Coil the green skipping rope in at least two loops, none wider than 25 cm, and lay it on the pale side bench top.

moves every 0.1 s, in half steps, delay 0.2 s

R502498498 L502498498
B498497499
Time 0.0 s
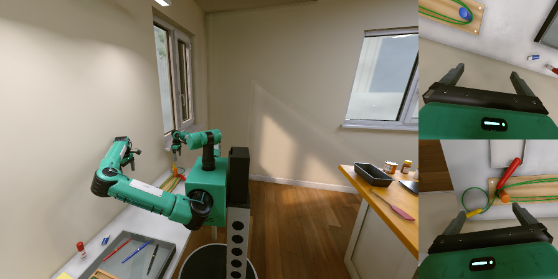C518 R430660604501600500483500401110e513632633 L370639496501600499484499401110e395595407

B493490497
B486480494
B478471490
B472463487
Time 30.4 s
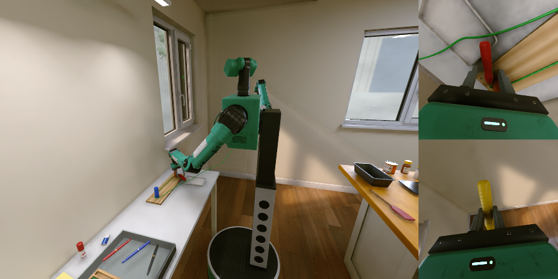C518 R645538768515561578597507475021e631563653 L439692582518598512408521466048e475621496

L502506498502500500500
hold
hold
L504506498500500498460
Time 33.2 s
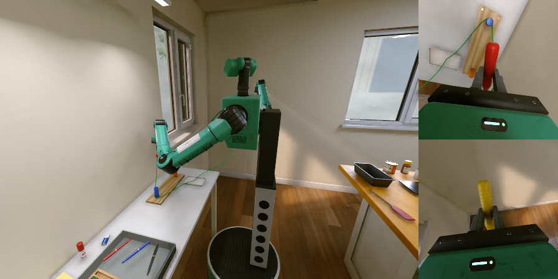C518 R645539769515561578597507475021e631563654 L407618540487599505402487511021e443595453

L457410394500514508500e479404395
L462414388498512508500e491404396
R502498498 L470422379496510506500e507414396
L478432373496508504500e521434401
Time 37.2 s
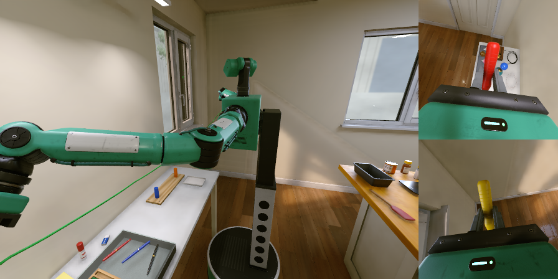C518 R551565793520571568596500471021e588543678 L402566292480571432404500528021e497543366

R491482478490498506500 L503480522508502502500
R478464457483496513500 L504460550518504505500
R467450438475494519500 L508446572528506507500
R462440422469494524500 L510438586534506506500
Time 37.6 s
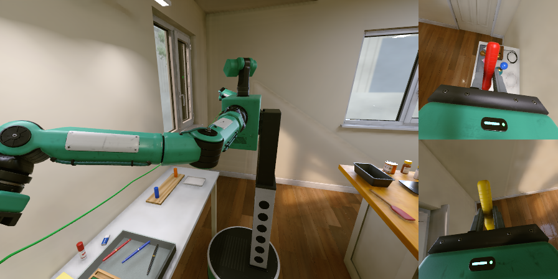C518 R548562788516575564596503473021e588543678 L402562297478575437405497530021e498543365

R456432414467494524500 L509432596536508506500
R452430410467494526500 L507430602538508506500
R449430408465494526500e480472501 L507430602540508508500
R451430408465492526500 L509430602540508508500
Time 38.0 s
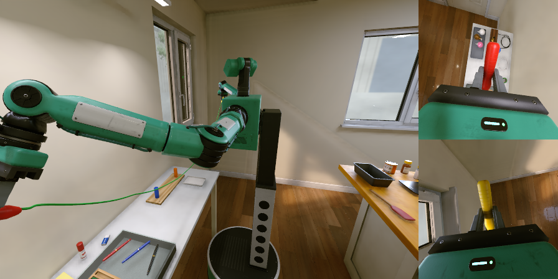C518 R540550773501588548596512475021e587540678 L403550314472585456406486532021e498542365

R453426406465492526500 L513428601540508508500
R458432412465494526500 L513430597540508506500
R467446430473494521500 L510444576532508504500
R475462449481496515500 L505460556522506505500
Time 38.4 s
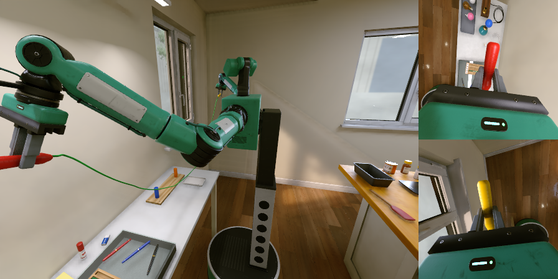C518 R529536754482595525594524475021e583535678 L405535336465592484409471531021e492542367

R482468461485496511500 L504470544516504503500e484494509
R484468463485496511500 L506470542516504503500e494488504
R482470463485498513500e498480496 L506468542516502503500e500482504
R482470461487498513500e504478496 L508468542518502503500e504482500
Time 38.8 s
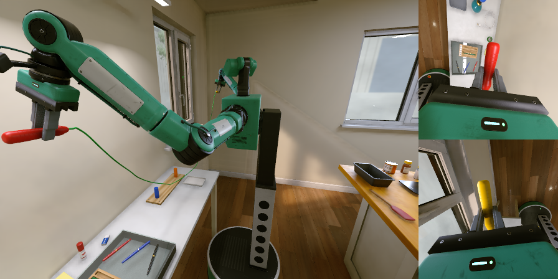C518 R523527743471595510591530473021e581532678 L405526348462592500412463529021e489541369

R484466459487496513500e504478496 L508462546520504505500e504480500
R482464457485496513500e502476496 L508460548520504505500e504480500
R482466457485498513500e504476496 L508464548518504505500e502486498
R473456445481496517500e500480496 L507456560524506505500e498484500
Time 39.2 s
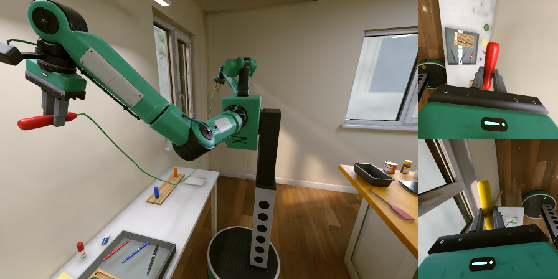C518 R519521735463593499589536472021e582528677 L406520357459590512413457526021e490537369

R462440426473494521500e496482496 L508440582532508506500
R458436420469494524500 L510432588534506508500
R462440426471494523500 L510438584532506508500
R469450435477494521500 L509446570528506509500
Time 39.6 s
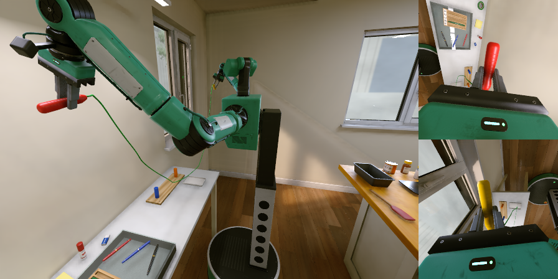C518 R511511722451586483585542468021e582524677 L407509372456584531416449520021e489534369

R477458449481496517500 L509456554522506507500
R488472469487498511500 L508472534516504503500
R497488486
hold
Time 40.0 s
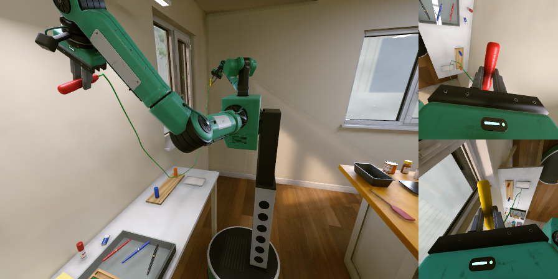C518 R505501710441574469580548463021e581524677 L408499386453575547420442513021e488533370

hold
hold
hold
hold
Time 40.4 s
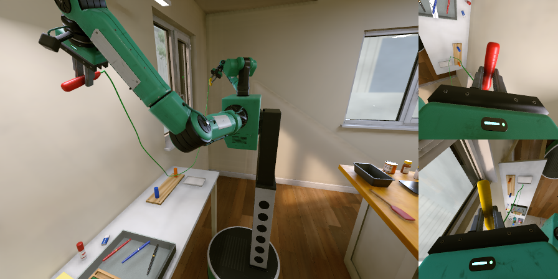C518 R504500709440574468579548462021e581524677 L408498387454574549420441512021e488533370

R504500502 L506498500
hold
hold
hold
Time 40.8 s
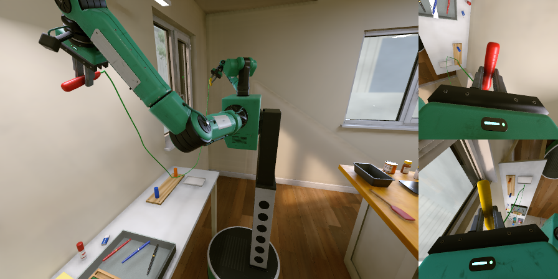C518 R504501709440574468579548462021e581524677 L409498387453574549420441512021e488533370

hold
B499505500
B496515500
R502496494 B492527500
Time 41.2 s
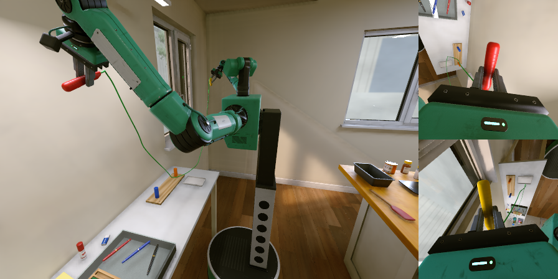C518 R504501709440574468579548462021e581524676 L409498387453574549420441512021e488533369

B489537500
B486546501
B484554501
L502500496 B483560501
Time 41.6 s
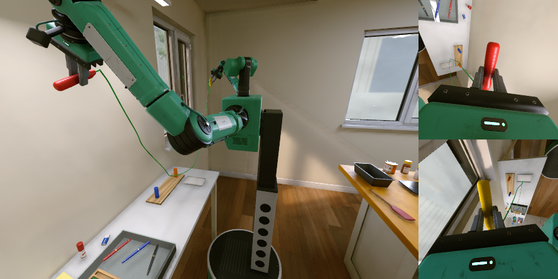C518 R504501697440573467579548462021e581524661 L409498375453574549420441512021e488533354

B482562500
B482562500
B482562501
B483558501
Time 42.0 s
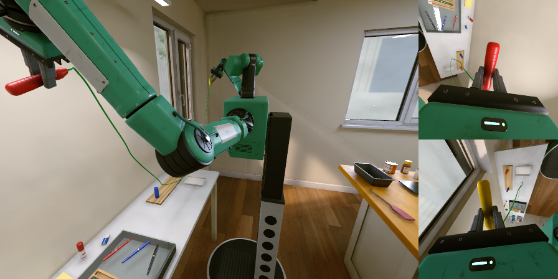C518 R503500665441574468580548463021e580524633 L408499343453574549420441512021e488533326

B485551500
B487544500
B490535501
R504504510 B493523501
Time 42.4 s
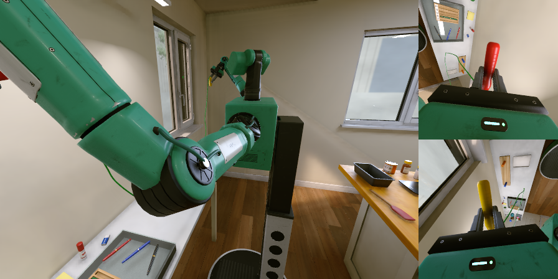C518 R503500642441574468580548463021e580524609 L408499320453573549420441511021e488533302

B497512500
hold
hold
hold
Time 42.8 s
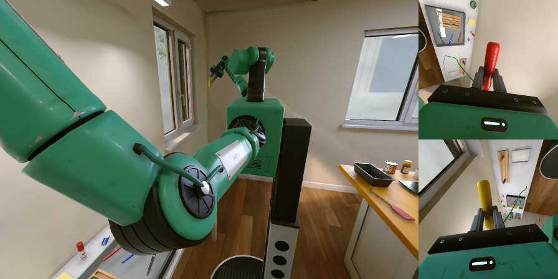C518 R502500634441574468580548463021e580524603 L408499312453574549420441512021e488533296

hold
hold
hold
hold
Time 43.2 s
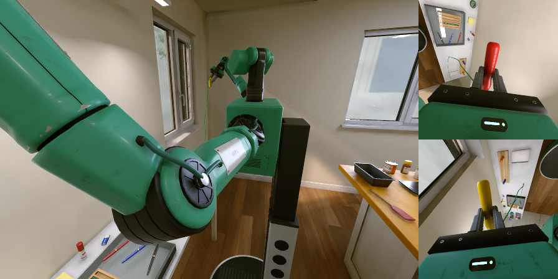C518 R502501636441574467580548463021e580524603 L408498313453574549420441512021e488533296

hold
hold
hold
hold
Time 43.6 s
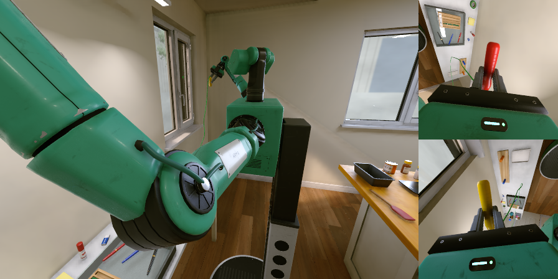C518 R502501635441574468580548463021e580524603 L408498312453574549420441512021e488533296

hold
hold
hold
hold
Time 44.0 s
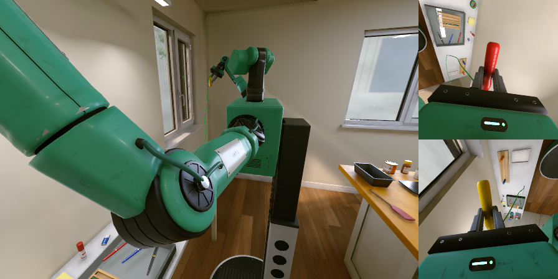C518 R502501635441574467580548463021e580524603 L408498312453574549420441512021e488533296

hold
hold
hold
hold
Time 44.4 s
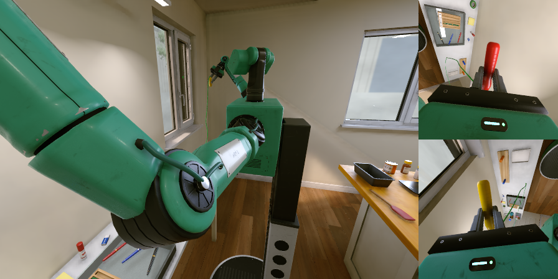C518 R502501635441574467580548463021e580524603 L408498313453574549420441512021e488533296

hold
hold
hold
hold
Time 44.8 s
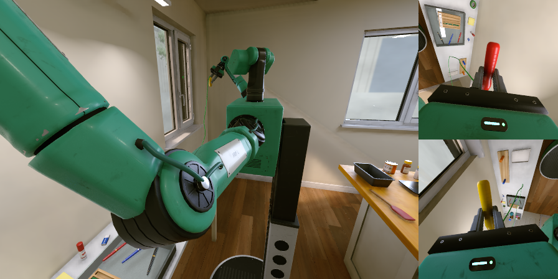C518 R502501635441574467580548463021e580524603 L408498312453574549420441512021e488533296

hold
hold
hold
hold
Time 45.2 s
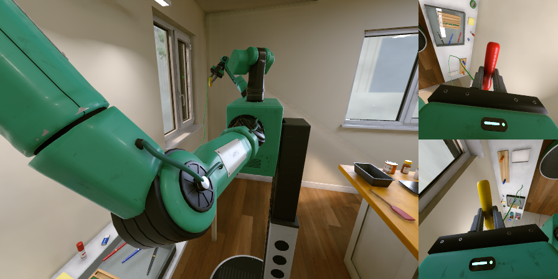C518 R502501635441574467580548463021e580524603 L408498312453574549420441512021e488533296

hold
hold
hold
hold
